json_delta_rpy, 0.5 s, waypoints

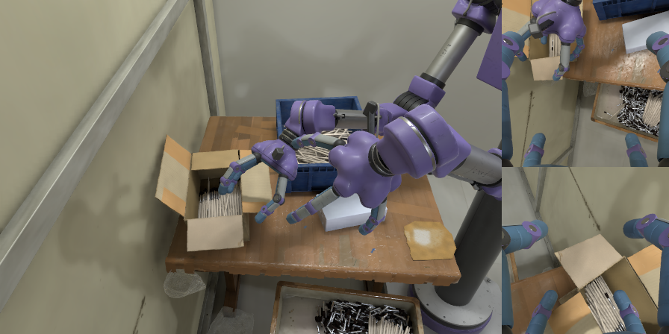R 850 -182 975, 80 18 -58, 9 -98 -18, 135, tips 0 -77 179, 78 0 179, 0 78 179, -78 0 179. L 735 13 1142, 6 -59 -80, -96 -24 11, 195, tips 0 110 179, 110 0 179, 0 -110 179, -110 0 179. Camera 1110 464 1710, -30 -68 -66, -89 45 -5

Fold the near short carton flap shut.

{"right": {"position": {"x": 19.5, "y": 18.5, "z": -50.2}, "rotation": {"roll": 1.0, "pitch": -12.9, "yaw": -8.9}, "thumb": {"thumb_x": 0.0, "thumb_y": -0.1, "thumb_z": 0.0}, "index": {"index_x": 0.5, "index_y": 0.0, "index_z": -0.3}, "middle": {"middle_x": 0.0, "middle_y": -0.3, "middle_z": -0.3}, "ring": {"ring_x": 0.5, "ring_y": -0.8, "ring_z": -0.8}}, "left": {"position": {"x": -0.1, "y": 0.0, "z": 0.0}}}
